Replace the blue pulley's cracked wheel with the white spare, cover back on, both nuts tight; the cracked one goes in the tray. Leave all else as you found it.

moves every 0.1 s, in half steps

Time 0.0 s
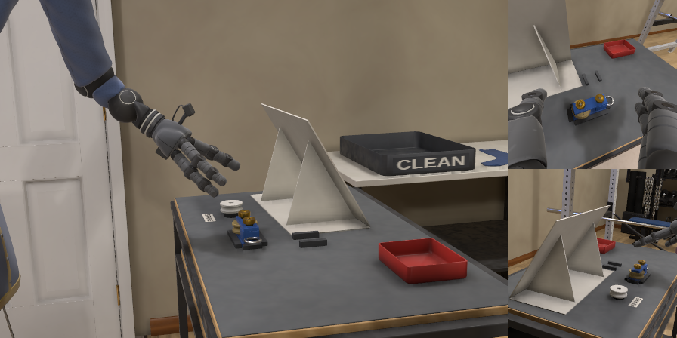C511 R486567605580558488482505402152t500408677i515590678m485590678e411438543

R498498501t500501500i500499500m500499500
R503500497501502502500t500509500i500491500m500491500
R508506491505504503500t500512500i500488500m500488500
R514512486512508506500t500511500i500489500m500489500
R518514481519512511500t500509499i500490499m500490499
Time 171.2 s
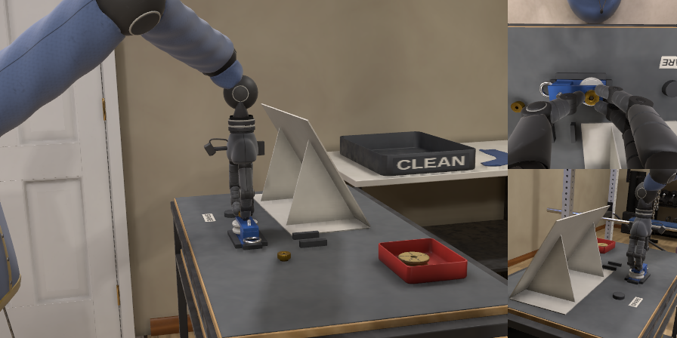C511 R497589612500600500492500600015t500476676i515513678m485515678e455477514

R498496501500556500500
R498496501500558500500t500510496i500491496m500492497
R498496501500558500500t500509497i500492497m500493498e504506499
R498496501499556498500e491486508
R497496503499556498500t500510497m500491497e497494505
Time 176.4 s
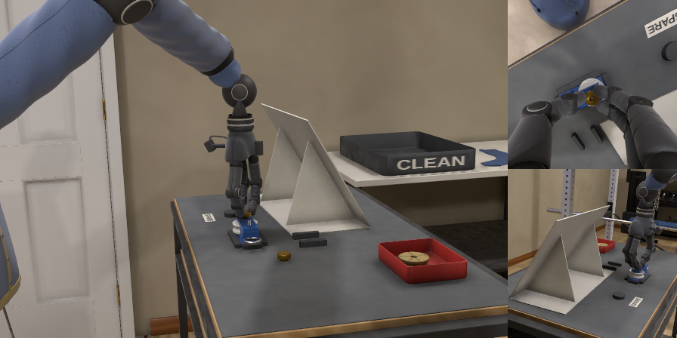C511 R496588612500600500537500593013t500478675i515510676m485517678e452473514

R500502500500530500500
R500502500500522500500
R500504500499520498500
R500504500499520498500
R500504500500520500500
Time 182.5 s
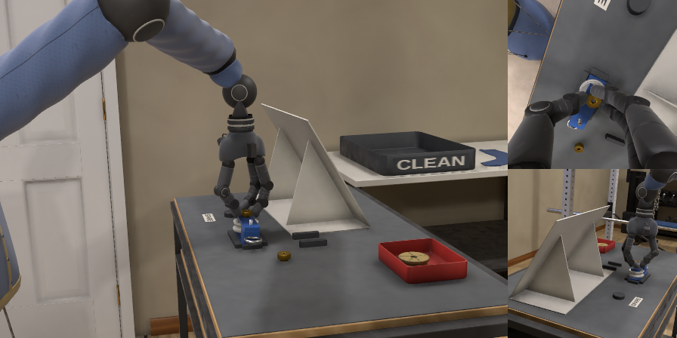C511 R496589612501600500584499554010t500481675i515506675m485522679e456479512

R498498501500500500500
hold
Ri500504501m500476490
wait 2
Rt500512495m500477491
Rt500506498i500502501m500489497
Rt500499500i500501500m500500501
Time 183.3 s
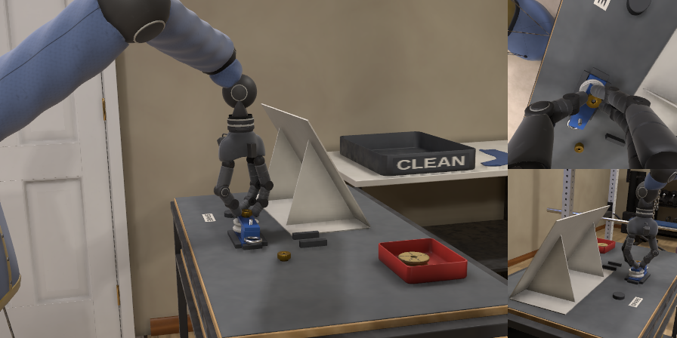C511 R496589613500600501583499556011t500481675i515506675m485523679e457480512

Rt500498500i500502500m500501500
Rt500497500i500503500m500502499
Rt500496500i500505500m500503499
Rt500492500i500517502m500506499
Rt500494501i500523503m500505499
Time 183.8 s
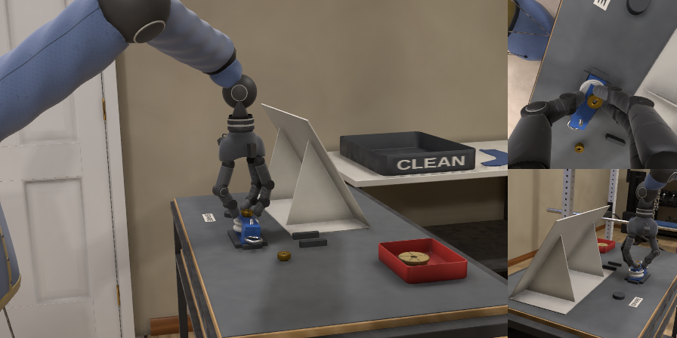C511 R496589612500600501583499556024t500474676i515514675m485529679e457480512

Ri500524504m500503499
Rt500498501i500514502m500499499
Ri500502501
Ri500497500m500498500
Ri500496500m500498500
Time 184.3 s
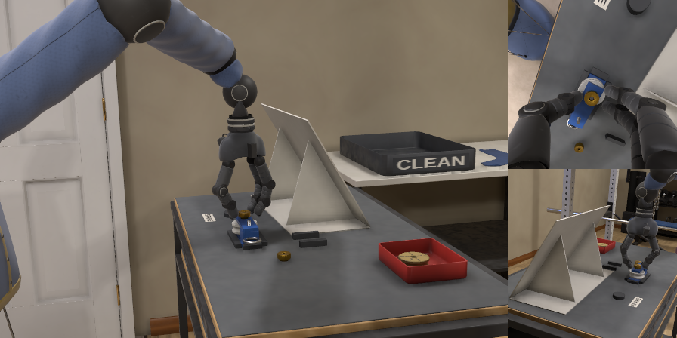C511 R497589612500600501583499556035t500471677i515529678m485529678e457480512

hold
R497496503
R497492503
R498488501
R498484501e493488503
R498480501e485478507
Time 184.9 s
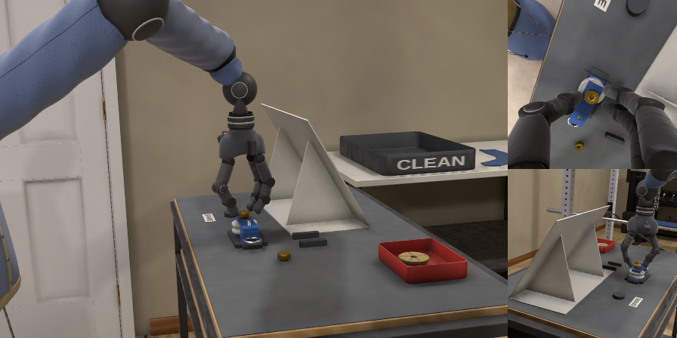C511 R497587612500600501583500556034t500471677i515528678m485528678e456478512

R497476503e482474509
R497478503e483476508
R498484501e488482504
hold
hold
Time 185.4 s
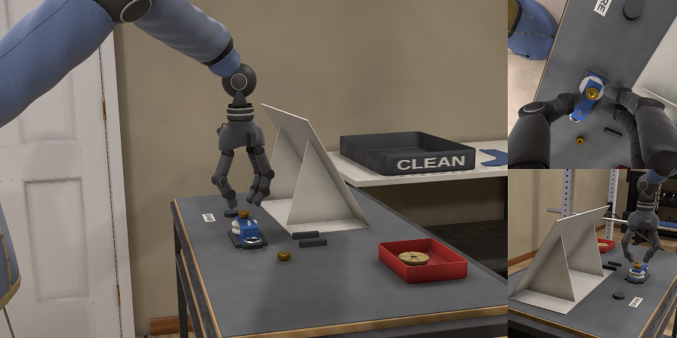C511 R496583612500600501583499556034t500471677i515528678m485528678e451472514

R498498501500498500500
R499496498500488500500
R501496494500476500500
R504496489500454500500
R507496484500432500500e483480498
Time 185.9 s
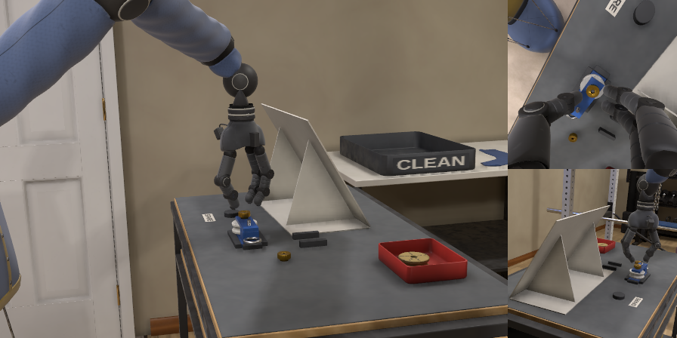C511 R497583611500600501570499571034t500471677i515528678m485528678e450471513

R511498478499418498500e479474499
R511498476499410498500e479474499
R511498476500406500500e478474498
R511498476500404500500e476474499
R511496476500406500500e477476500
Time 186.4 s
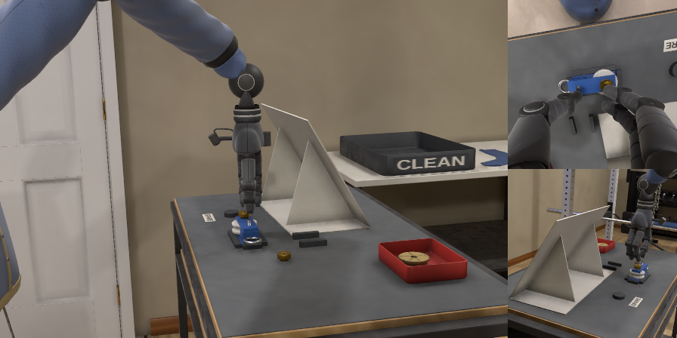C511 R501583604500600500493500600034t500471677i515528678m485528678e443463512

R510496474500406500500e477476503
R510498474500404500500e477474506
R511498476500404500500e476474509
R511498476500402500500e476474512
R511498476502400499500e474476513
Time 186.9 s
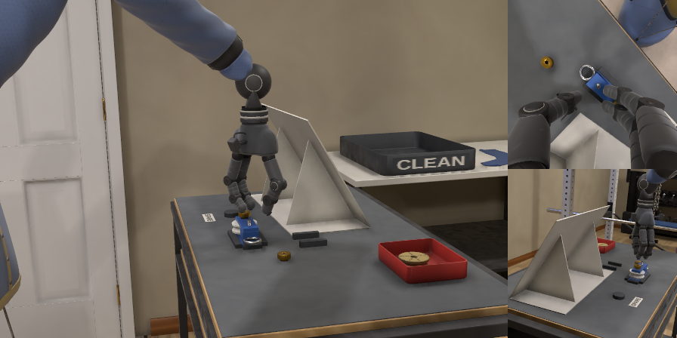C511 R504583597500600500417500555034t500471677i515528678m485528678e436455514

R510498474502400499500e474476513
R512496473499400498500
R512496473499400498500
R513498474500400500500e475480520
R512498473500402500500e475480523
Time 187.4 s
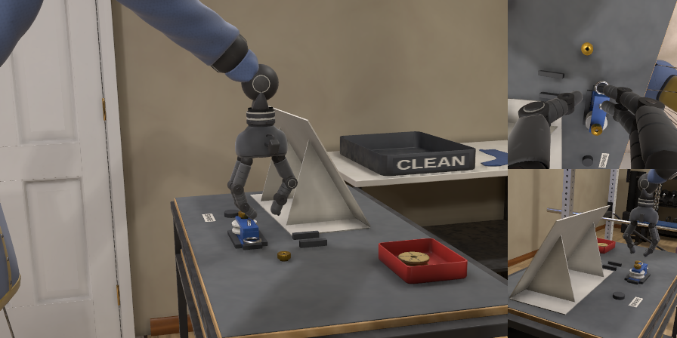C511 R508583589500600500407500464034t500471677i515528678m485528678e428448519

R511496476502408499500e478482523
R510496477502410499500e484488518
R508498478500414500500e498498501
R510498477500414500500e509508485
R511498476500414500500e514510479
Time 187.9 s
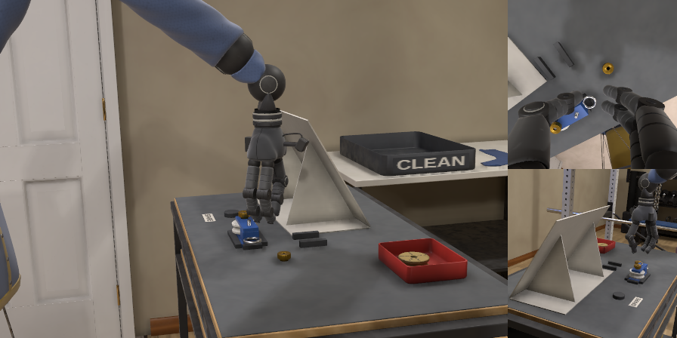C511 R511583582500600501466501406034t500471677i515528678m485528678e424445521

R510498477500414500500e514510479
R509498480499412498500e513510482
R509498480499412498500e513512482
R508498478500412500500e512510480
R510502477500418500500e513512482
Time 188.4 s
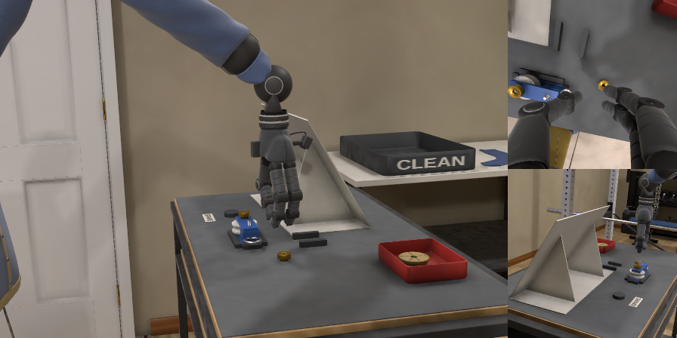C511 R514583575500600501546500411034t500471677i515528678m485528678e426446515

R511508478500424500500e517516483
R509518483500438500500e520518484
R506528485499460498500e526522487
R504536489499478498500e530528483
R502536493500490500500e537534476
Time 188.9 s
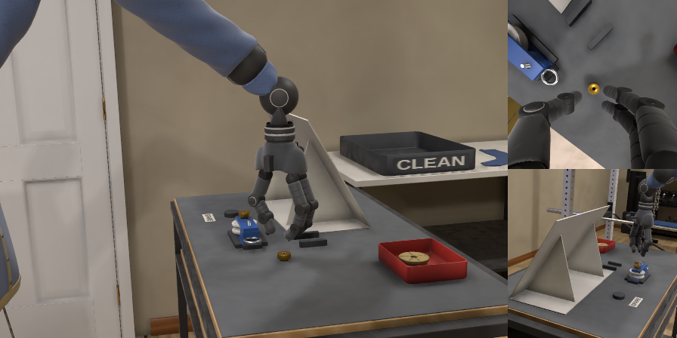C511 R517589570500600500582500443034t500471677i515528678m485528678e431451510

R502530496e536536471
R500520497e530530476
R497512500e520522487
R497502503e512512496
hold
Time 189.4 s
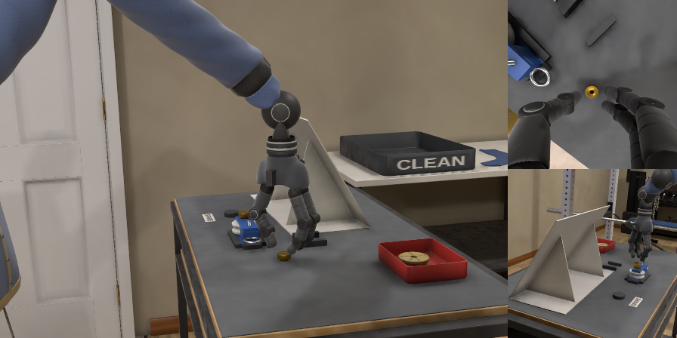C511 R517595569500600501583500444034t500471677i515528678m485528678e436456505

hold
hold
hold
R499498506e513514494
R498502507e518520488
R498506504e520522487
